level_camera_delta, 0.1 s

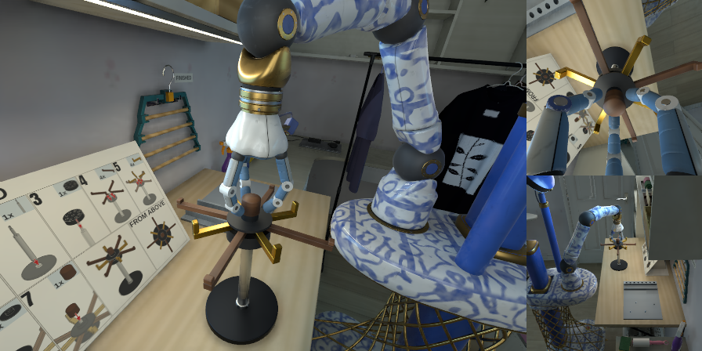R 0 206 348, 0 100 1, 36 1 -93, 40, tips 0 -28 147, 24 14 146, -24 14 146. Base. Camera 1316, 4 41 91, 100 -9 0

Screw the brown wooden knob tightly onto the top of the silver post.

R500500500500447500499t500502500i500499500m500500500 B500500500
